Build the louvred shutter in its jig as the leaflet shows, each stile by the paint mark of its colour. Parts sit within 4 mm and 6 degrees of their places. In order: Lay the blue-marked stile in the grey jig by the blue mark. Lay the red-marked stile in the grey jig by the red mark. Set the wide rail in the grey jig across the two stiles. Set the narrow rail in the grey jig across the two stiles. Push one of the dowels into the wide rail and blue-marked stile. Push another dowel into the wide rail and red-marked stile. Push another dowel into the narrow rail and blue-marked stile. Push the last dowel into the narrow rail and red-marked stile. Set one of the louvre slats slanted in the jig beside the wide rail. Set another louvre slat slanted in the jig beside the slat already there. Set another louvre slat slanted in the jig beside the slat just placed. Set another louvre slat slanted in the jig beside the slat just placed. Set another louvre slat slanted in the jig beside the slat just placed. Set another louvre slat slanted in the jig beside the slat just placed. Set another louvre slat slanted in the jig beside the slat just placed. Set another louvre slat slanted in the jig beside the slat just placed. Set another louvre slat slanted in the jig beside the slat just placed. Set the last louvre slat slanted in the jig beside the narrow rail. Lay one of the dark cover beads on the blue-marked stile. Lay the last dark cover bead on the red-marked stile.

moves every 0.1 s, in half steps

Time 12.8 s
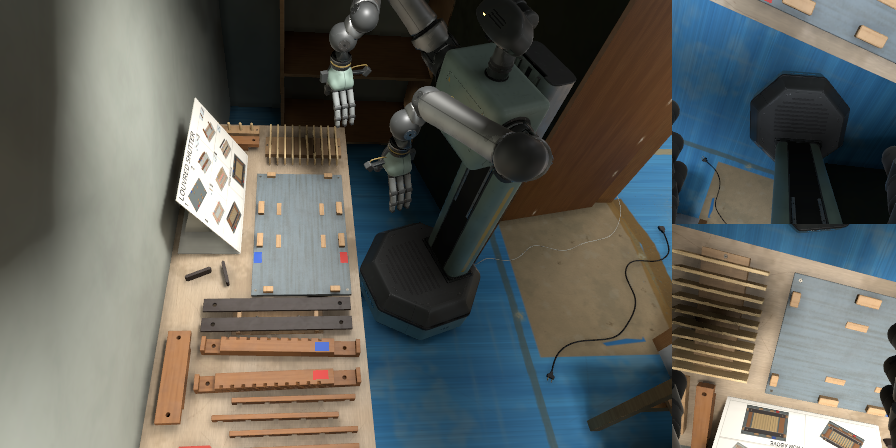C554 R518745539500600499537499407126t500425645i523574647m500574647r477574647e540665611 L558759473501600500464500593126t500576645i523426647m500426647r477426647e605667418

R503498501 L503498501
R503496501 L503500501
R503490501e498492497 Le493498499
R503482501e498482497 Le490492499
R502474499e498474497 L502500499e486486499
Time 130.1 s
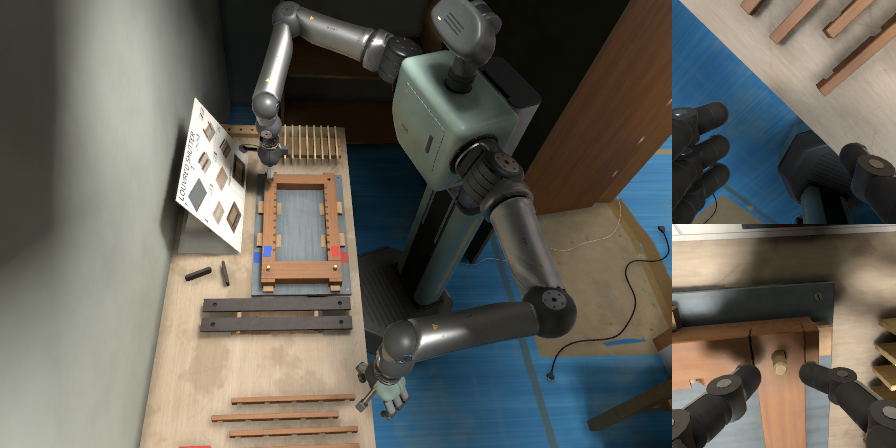C554 R467803520499600510493490599024t500476646i523602630m500518646r477602629e481698577 L547790336500600501429500571072t500546645i523456647m500456646r477456647e616700350

R470446549500516500500t500505499e521472541
R457454572500522500500i500503497e527476549
R450468592500526500500i500503497
R449482606498530501500
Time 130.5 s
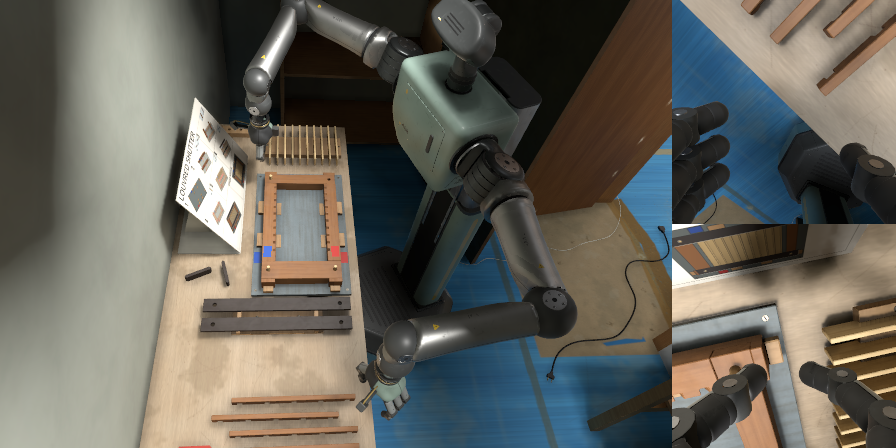C554 R459793534501600509508491599020t500480645i523601631m500518646r477603629e487694589 L547790336500600501429500571072t500546645i523456647m500456646r477456647e616700350

R451494614498530501500
R453500618500530500500
R454502615500530500500
R452506611501532502500e522506527
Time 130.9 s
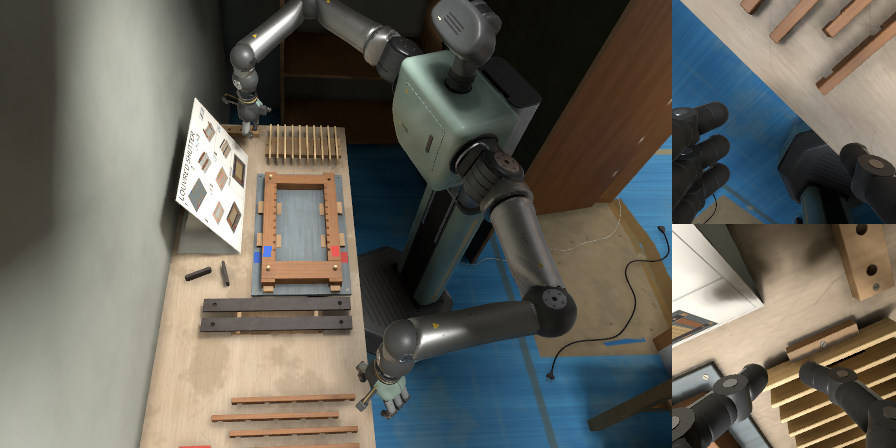C554 R448792558503600507530492595020t500480645i523600631m500518646r477603629e495697601 L547790337500600501429500571072t500546645i523456647m500456646r477456647e616700350

R444510605501532502500e507502508
R430512592499530503500
R416518574501530502500
R406524552501530502500
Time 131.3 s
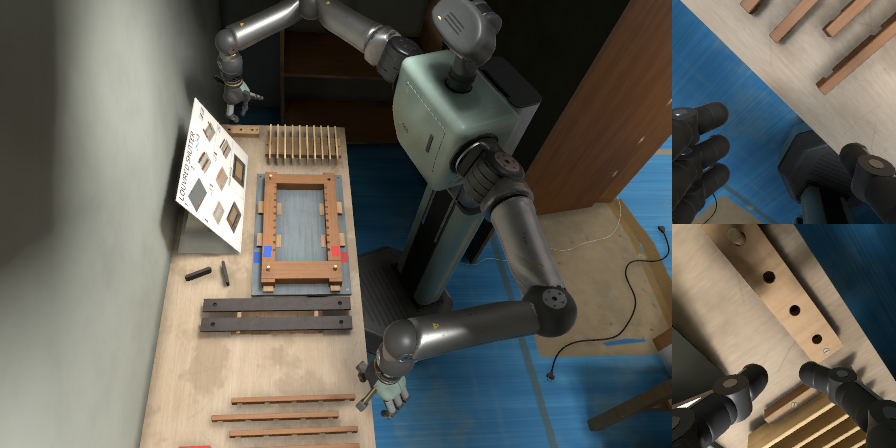C554 R433796579504600506552493585020t500480645i523600631m500518646r477603629e493698599 L547790337500600501429500571072t500546645i523456647m500456646r477456647e616699350

R406530532501528502500
R417534516501524502500
R440532503501516502500
R465526499502508503500
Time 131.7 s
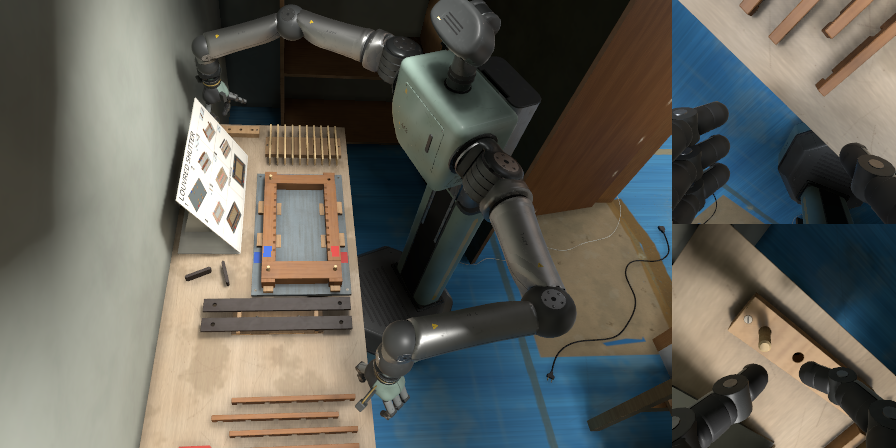C554 R415803583506600505566493575020t500480645i523600631m500518646r477603629e481705579 L547790337500600501430500571072t500546645i523456647m500456646r477456647e616699350

R486514499500504504500
hold
hold
R502498499500500500500
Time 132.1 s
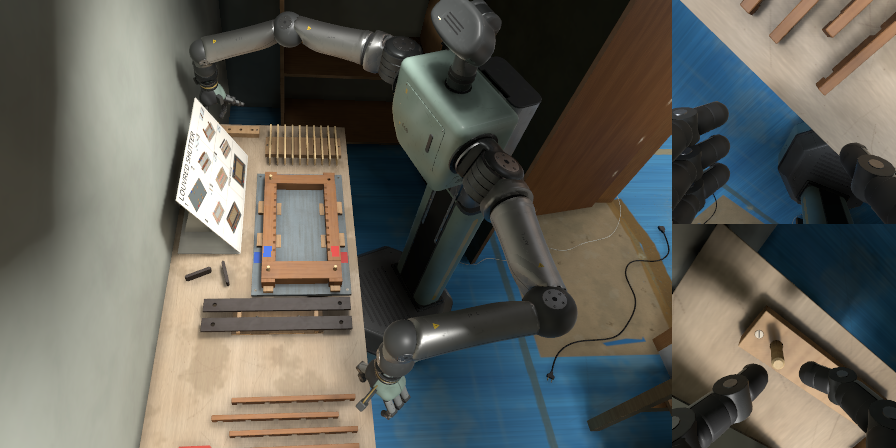C554 R413805583504600505567494574020t500480645i523600631m500518646r477603629e480707577 L547790337500600501429500571072t500546645i523456647m500456646r477456647e617700350

hold
hold
hold
hold
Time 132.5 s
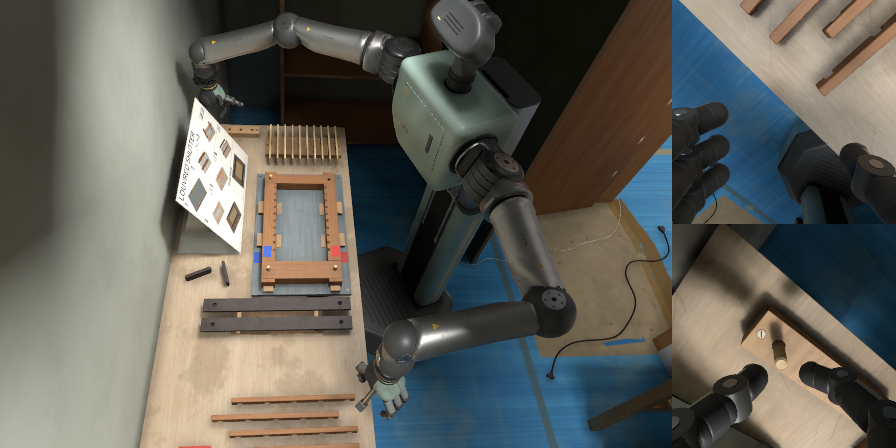C554 R413805583504600505567493574020t500480645i523600631m500518646r477603629e480707576 L547790337500600501430500571072t500546645i523456647m500456646r477456647e616699350

R505496502
R505496502
hold
hold
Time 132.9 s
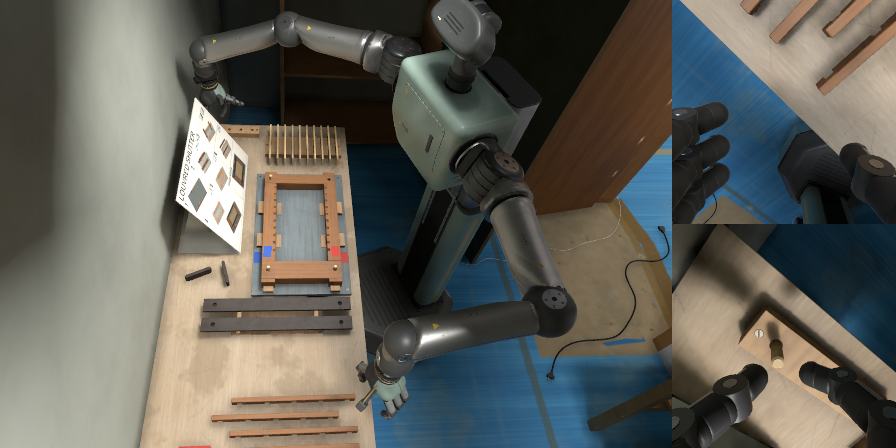C554 R413805583504600505567494574020t500480645i523600631m500518646r477603629e480707577 L547790337500600501429500571072t500546645i523456647m500456646r477456647e617699350

R504506500
R503514498500498500500
R503520498500496500500
R503522498t500502500i500502498m500499500
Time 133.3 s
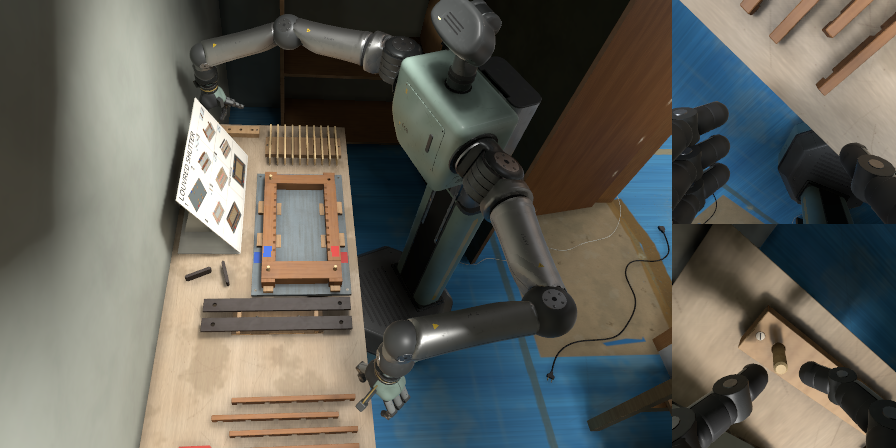C554 R413808583504600505566493575020t500480645i523600631m500518646r477603629e480709576 L547790337500600501430500571072t500546645i523456647m500456646r477456647e616699350

R503520501t500505500m500496500
R503514501
R503506501t500505500m500496500
Rt500505500m500496500
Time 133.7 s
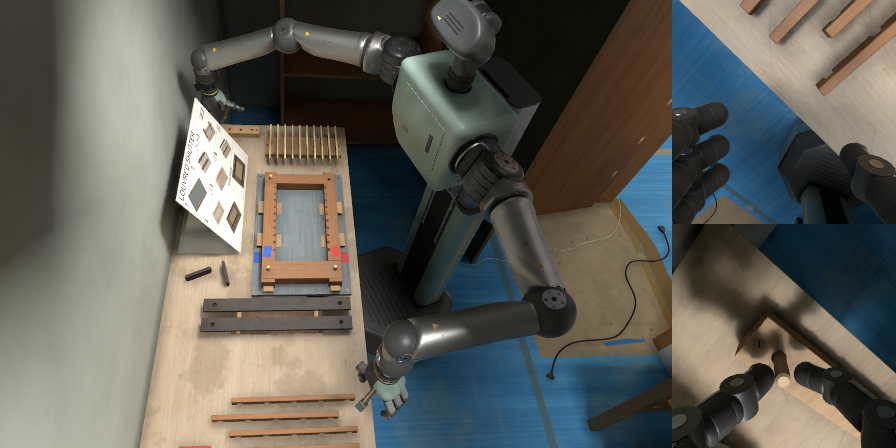C554 R413811583504600505566493575011t500485645i523600632m500514646r477603629e480711575 L547790337500600501430500571072t500546645i523456647m500456646r477456647e616699350

Rt500505500m500496500
Rt500505500m500496500
Rt500501500m500499500
Rt500505498i500502498m500492497r500499501
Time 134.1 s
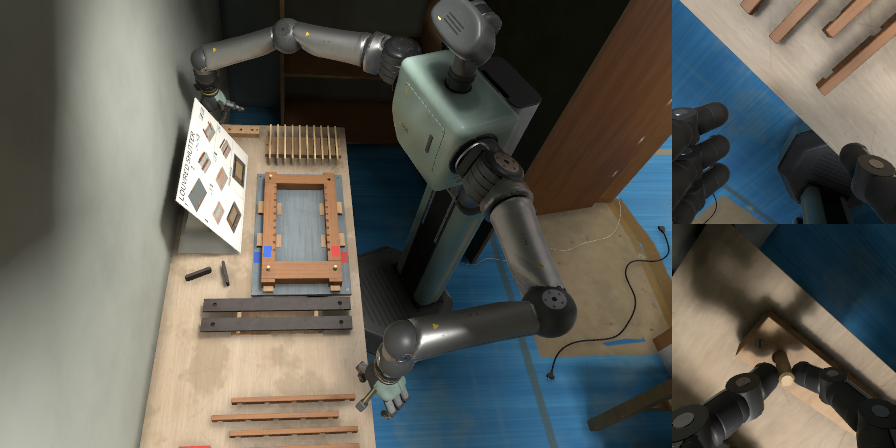C554 R413811583504600505566493575007t500488645i523600632m500513647r477603629e480711575 L547790337500600501429500571072t500546645i523456647m500456646r477456647e617699350

Rt500509495i500499501m500485493r500496504
Rt500512494i500495504m500481491r500493506
Ri500493505r500493506
Rt500512495i500493505m500481492r500493505
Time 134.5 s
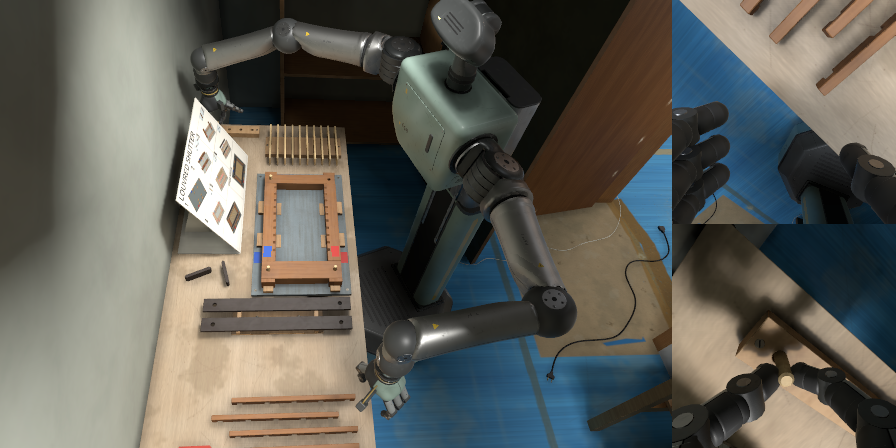C554 R413811583504600505566493575004t500489644i523594636m500511646r477596635e480711575 L547790337500600501429500571072t500546645i523456647m500456646r477456647e616699350

Ri500493505r500493505
R503498498i500493504r500494504
Ri500493504m500482491r500493504
Rr500493504
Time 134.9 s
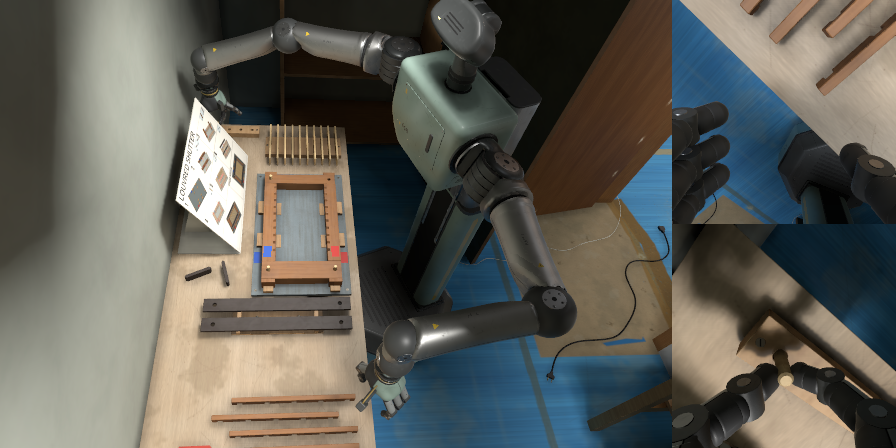C554 R413811582504600505566493575004t500489645i523586641m500510646r477588640e480711575 L547790337500600501430500571072t500546645i523456647m500456646r477456647e616699350

Ri500495503r500494504
Ri500495503r500494503
R503494501
R503484501
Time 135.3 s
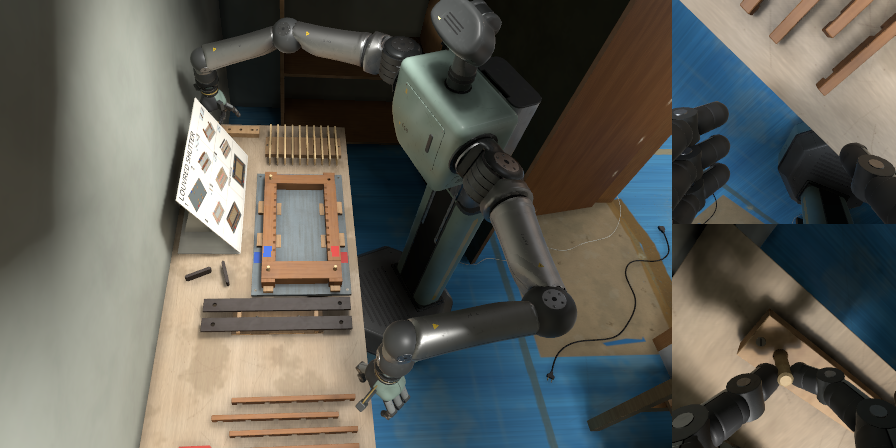C554 R413810582504600505566493575004t500489645i523581644m500510646r477581644e480711575 L547790337500600501430500571072t500546645i523456647m500456646r477456647e616699350

R505470502i500499500r500497501
R508458502r500497501
R516450507
R529450511i500498501r500498501
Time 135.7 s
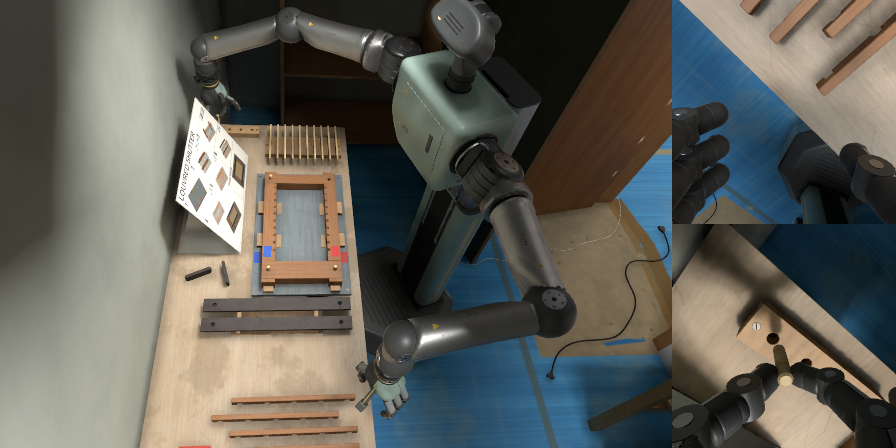C554 R415801583504600505566494575004t500489645i523580644m500510646r477578645e481705580 L547790337500600501430500571072t500546645i523456647m500456646r477456647e617699350

R539458517
R545470519
R536484515
R517494506
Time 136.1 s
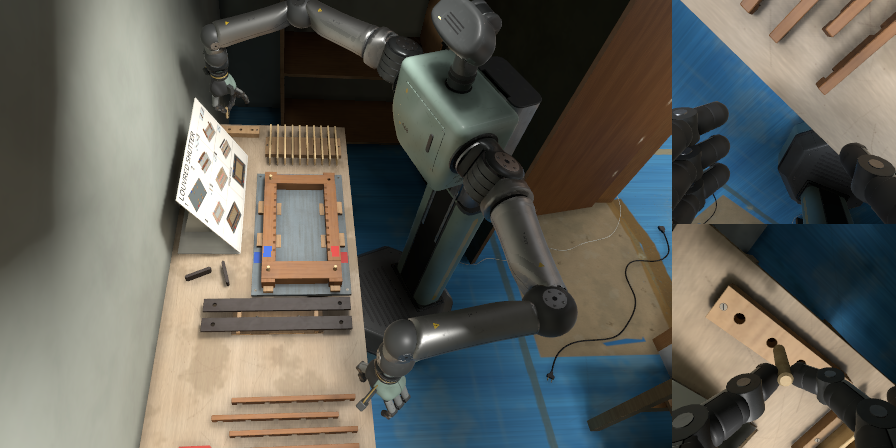C554 R422796587504600505566494575004t500489645i523578645m500510646r477578645e488700592 L547790337500600501429500571072t500546645i523456647m500456646r477456647e616699350

hold
hold
hold
B498500496
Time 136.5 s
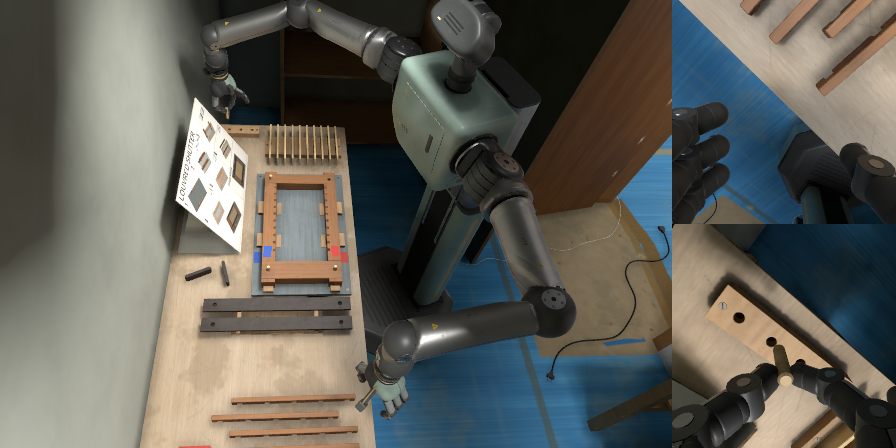C554 R422796587504600505566493575004t500489645i523578645m500510646r477578645e488700592 L547790337500600501430500571072t500546645i523456647m500456646r477456647e616699350

B493501483
B486502466
B479504451
B474504440
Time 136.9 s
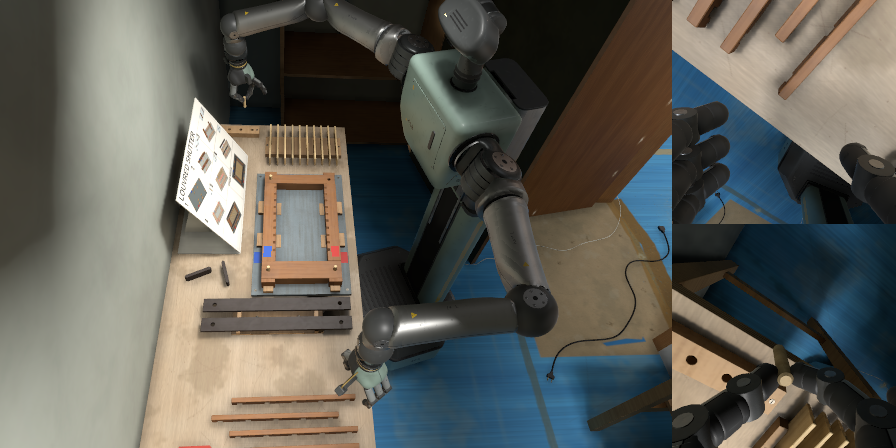C554 R440796608505600505574493567004t500489645i523578645m500510646r477578645e503700604 L535790345500600501438500578072t500546645i523456647m500456646r477456647e609700350

B472505435
B472505434
B474505440
B479503451
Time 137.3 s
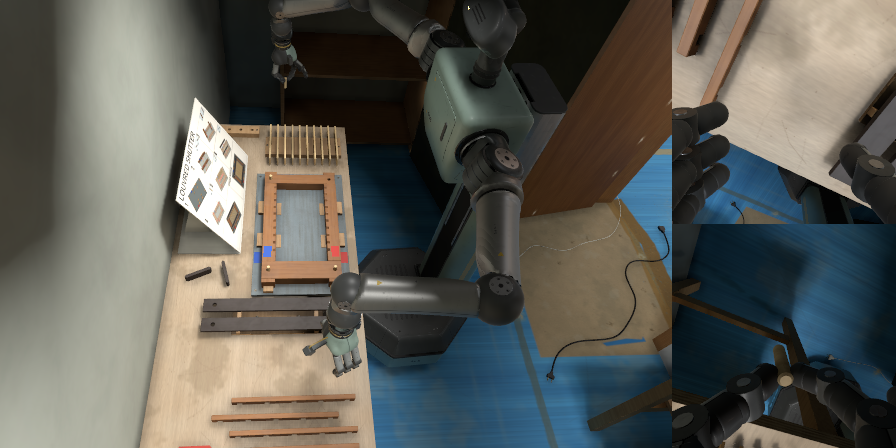C554 R476796638505600503585494552004t500489645i523578645m500510646r477578645e537700622 L520790363500600500454500589072t500546645i523456647m500456646r477456647e592699354

B486502466
B494501484
hold
R498498497
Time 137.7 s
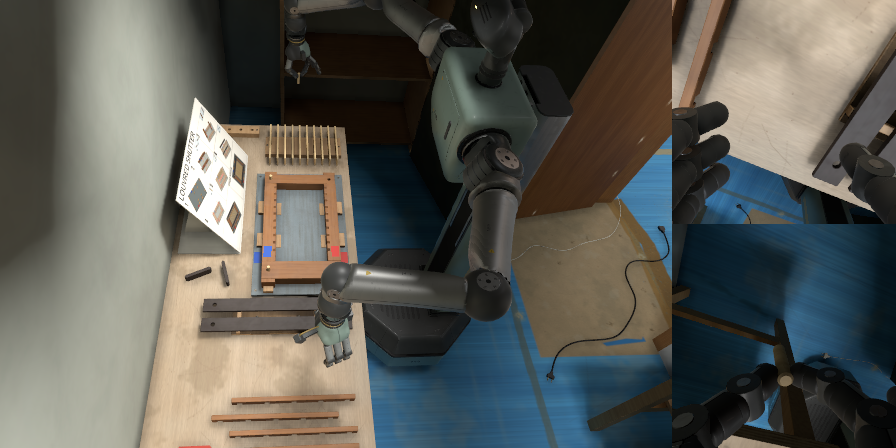C554 R484796644506600503587494548004t500489645i523578645m500510646r477578645e548700627 L517790367501600500458500591072t500546645i523456647m500456646r477456647e586699356

hold
hold
hold
hold
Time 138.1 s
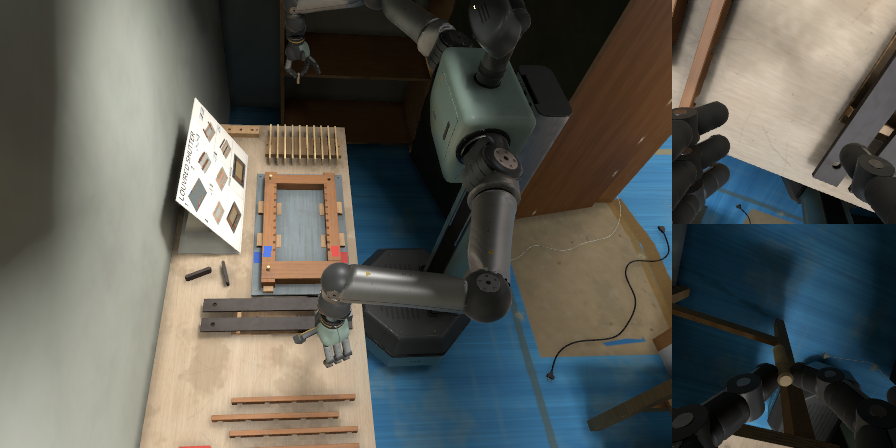C554 R484796644506600503587494548004t500489645i523578645m500510646r477578645e548700627 L517790367500600500458500591072t500546645i523456647m500456646r477456647e587699355

hold
hold
R508494473
R519488444
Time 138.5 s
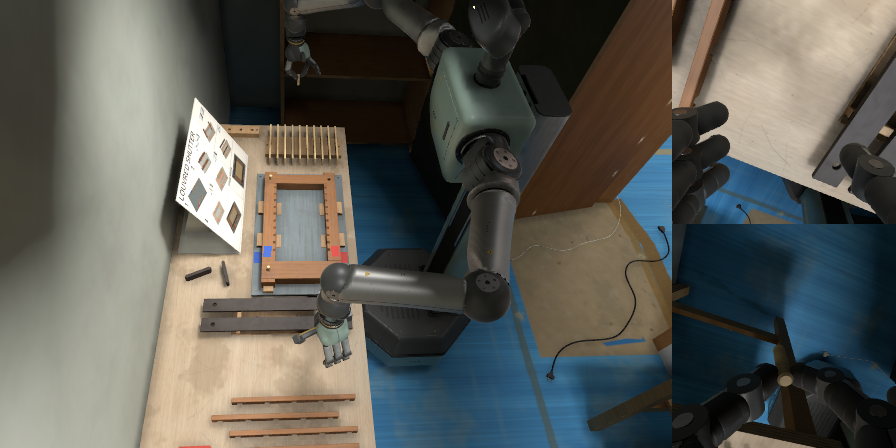C554 R484796640506600503587493548004t500489645i523578645m500510646r477578645e549700628 L517790367501600500458500591072t500546645i523456647m500456646r477456647e587699355

R528484418
R531486400502500499500
R531488387
R532492381e495484496
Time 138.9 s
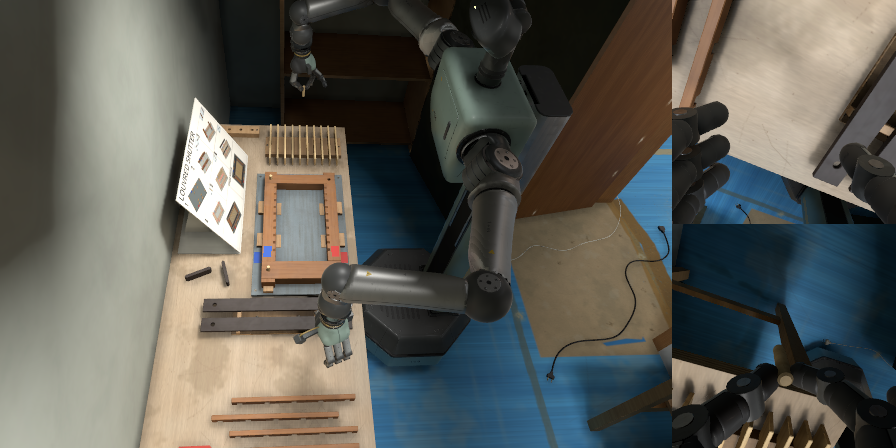C554 R491793618506600505587493548004t500489645i523578645m500510646r477578645e554699631 L517790367500600500458500591072t500546645i523456647m500456646r477456647e587699355

R534494380e483480486
R534494380499502498500e477486483
R535496382e469488476
R534496380502500499500e459476468
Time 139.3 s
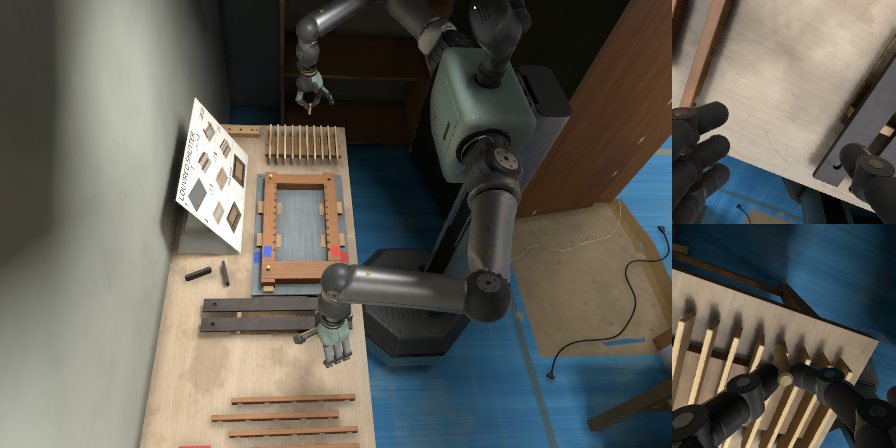C554 R498792592507600505588492547004t500489645i523578645m500510646r477578645e550695628 L517790367501600500458500591072t500546645i523456647m500456646r477456647e587700355

R534498380e449482457
R532498381e447490454
R535500382e446492448
R533502383e440480433
